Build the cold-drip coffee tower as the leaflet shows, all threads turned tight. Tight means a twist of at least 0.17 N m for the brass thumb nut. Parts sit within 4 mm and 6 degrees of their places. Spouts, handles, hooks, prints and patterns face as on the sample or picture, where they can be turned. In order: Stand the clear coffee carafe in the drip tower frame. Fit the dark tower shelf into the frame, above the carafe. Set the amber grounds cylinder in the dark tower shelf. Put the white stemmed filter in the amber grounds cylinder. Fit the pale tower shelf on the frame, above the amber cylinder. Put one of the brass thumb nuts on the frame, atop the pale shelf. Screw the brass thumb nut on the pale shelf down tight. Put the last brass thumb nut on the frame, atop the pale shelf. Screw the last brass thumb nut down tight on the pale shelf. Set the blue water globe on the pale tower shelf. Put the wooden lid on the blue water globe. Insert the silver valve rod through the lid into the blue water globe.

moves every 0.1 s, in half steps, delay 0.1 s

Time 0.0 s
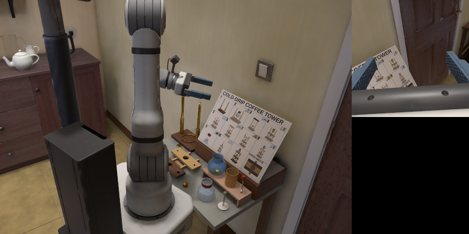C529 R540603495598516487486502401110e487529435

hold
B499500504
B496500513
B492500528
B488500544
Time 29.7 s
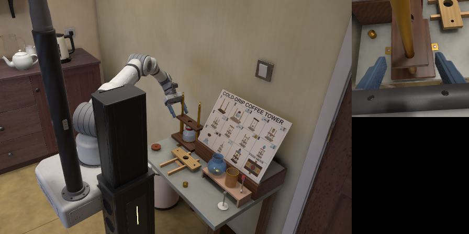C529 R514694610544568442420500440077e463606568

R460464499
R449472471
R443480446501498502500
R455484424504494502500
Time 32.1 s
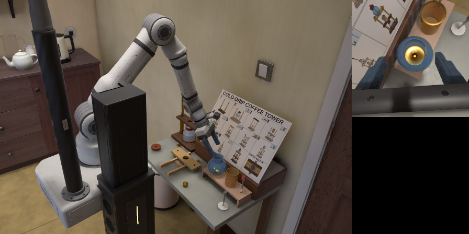C529 R556686513549585480461500408077e490552507

R564510417
R557518429
R547522443
R528522466
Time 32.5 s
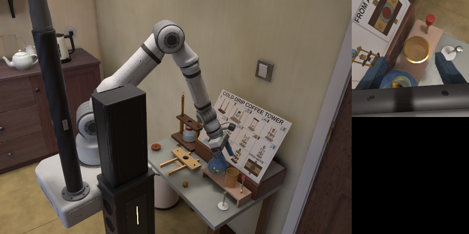C529 R569689496549585479461500408077e499556497

R512520485
R505512497
R502504499
hold
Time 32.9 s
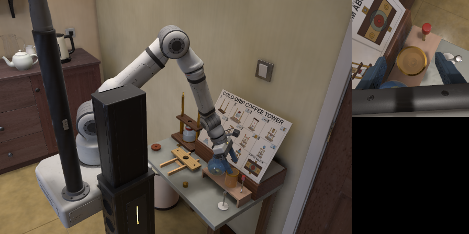C529 R572693493549585479461500408077e503560494

R498500501
hold
hold
R500508500
R502518499
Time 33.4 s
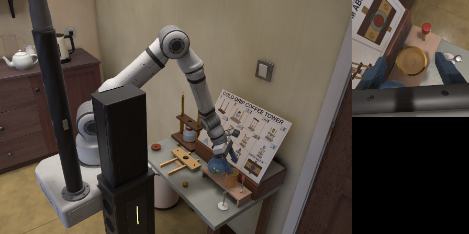C529 R572693493549585479461500408077e503560494

R503532498
R503540498
R503540498
R504532500
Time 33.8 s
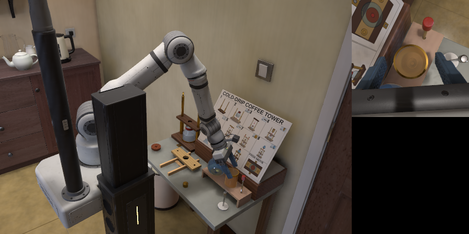C529 R573701493549585479461500408077e508566495

R503524498
R502518499500498500500
R500510500
hold
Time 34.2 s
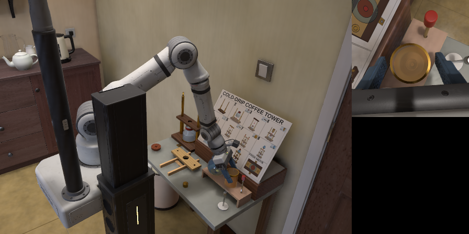C529 R573705492549585480461500408077e511569495

R500500500
hold
R500500500500500500473
hold
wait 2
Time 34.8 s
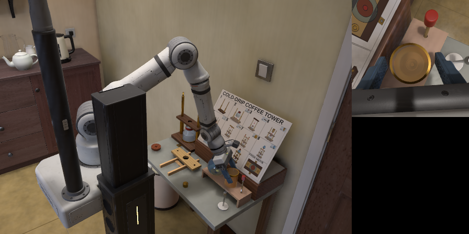C529 R573705492549585480461500408071e511569495

hold
hold
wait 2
R500498500500500500495
R500490500
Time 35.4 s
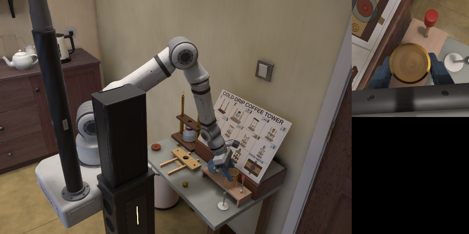C529 R573705492549585480461500408054e511569495

R500476500
R500454500
R498434501
R496414505
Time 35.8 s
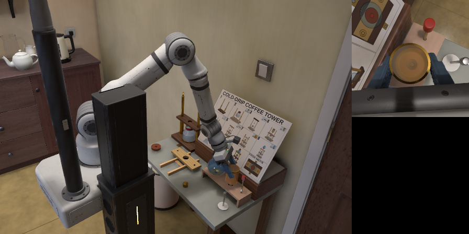C529 R574699492549585480461500408054e508565495

R495402510
R488400522
R479406534
R468420551
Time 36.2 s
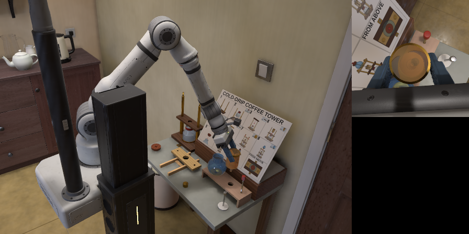C529 R571678496549585480461500408054e495552493

R459436566
R452454577500496500500
R446468583500490500500
R444482587500482500500
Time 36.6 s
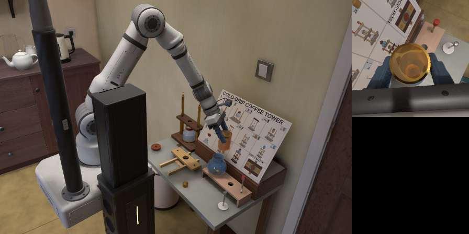C529 R561665513550584481465500406054e479542498

R442490588500472500500
R443494590500468500500
R442498588501468502500
R441502591501466502500
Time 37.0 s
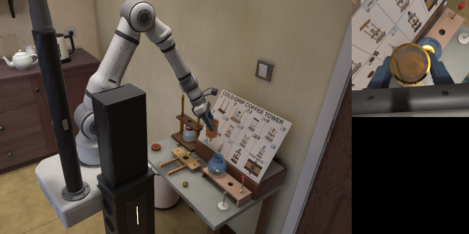C529 R550663530553584491483500401054e473540502

R441504591500466500500
R442506593500466500500
R445506593501468502500
R451504595501468502500
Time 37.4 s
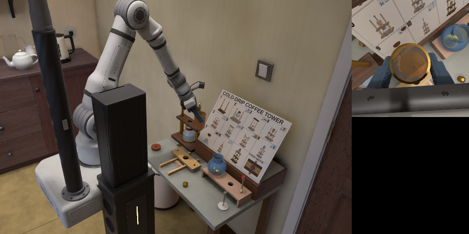C529 R535664552553585505511499401054e466540509

R454504597502466499500
R464504601502466499500
R476502605500468500500
R493502606501468502500
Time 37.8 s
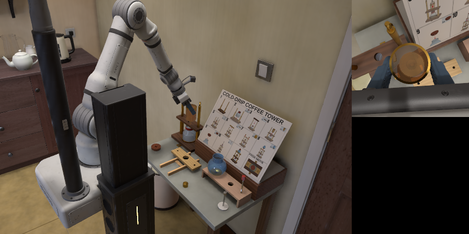C529 R528665571551585517532500405054e463541515

R503504599501470502500
R509512582502480499500
R508522559502490499500
R506526532
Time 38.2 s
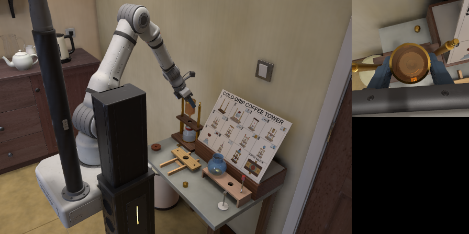C529 R528668592547585526549500413054e466548526

R504522510500498500500
R500512500
hold
hold
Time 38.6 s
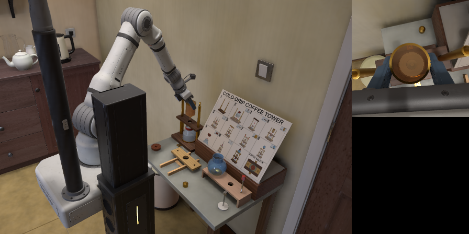C529 R528672593546585526550500413054e468551528

hold
R500504500
R500510500
R502516499
R502518499
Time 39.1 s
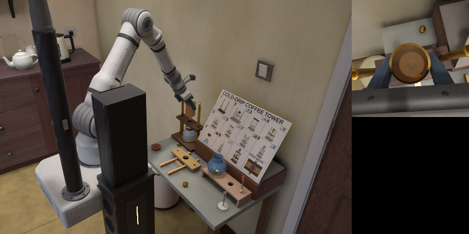C529 R528673594546585526550500413054e468551529

R500522500
R498526501
R500530500
R499530498
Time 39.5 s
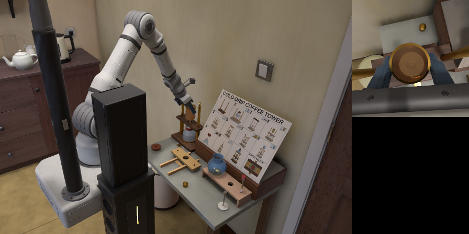C529 R529679594546585526550500413054e470554531

R500522500
R499514498
R500506500
hold
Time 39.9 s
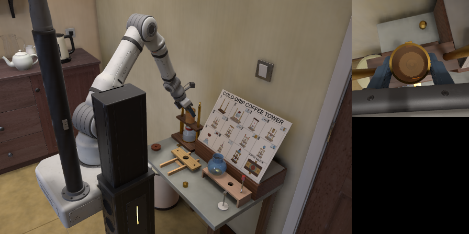C529 R529684593546585526550500413054e472557534

hold
hold
R500498500500500500517
hold
hold
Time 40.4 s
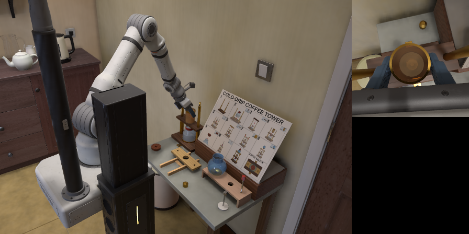C529 R529683594546585526550500413061e472557534

hold
hold
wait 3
R499490498
R496476498
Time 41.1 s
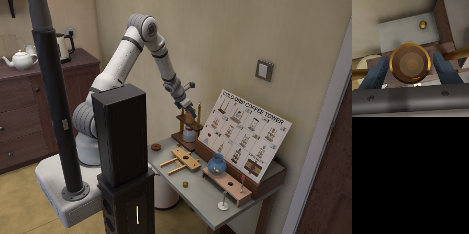C529 R529683594546585526550500413071e472557534

R495456496
R493446493
R495448477
R497458454
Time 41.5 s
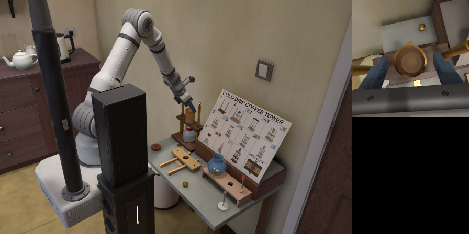C529 R527674592546585526550500413071e469552529

R502476428500502500500
R504490408500506500500
R506502397502512499500
R509510393501520497500
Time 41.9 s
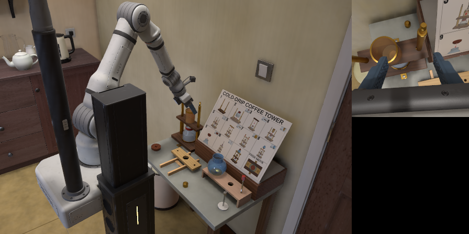C529 R528669573548584525546500411071e466543517

R513516393500526496500
R519518394501528494500
R522522392502528496500
R525522392501528497500
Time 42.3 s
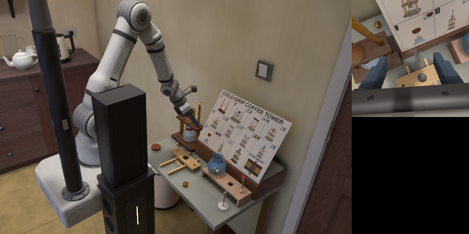C529 R532673549554583516528501404071e469542510

R527522396500528496500
R528524398500528496500
R531526398500528496500
R532526397500528496500
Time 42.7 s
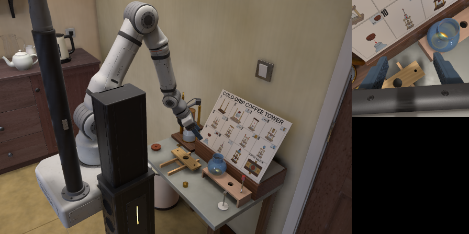C529 R537678530558581506510501400071e475543507

R535526398499528494500
R533528399499528494500
R534528401498528497500
R536528399498528497500
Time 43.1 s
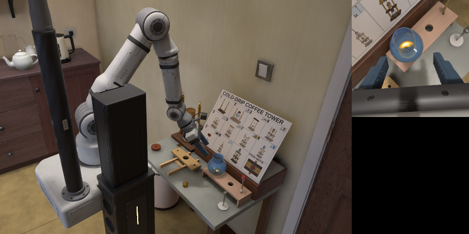C529 R545684507561579494489500401071e485547501

R539528400500528496500
R538530403500528496500
R539532405498524497500
R540536409498520497500
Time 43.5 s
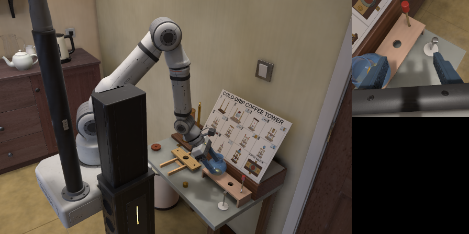C529 R554691483560577480467501406071e499555490

R536538426498514497500
R530540446
R517534471
R508524486
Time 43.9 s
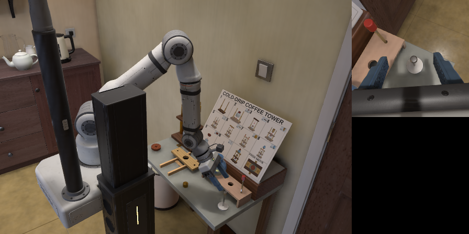C529 R561699471560577475461500408071e507561484

R502512496
hold
hold
hold
hold
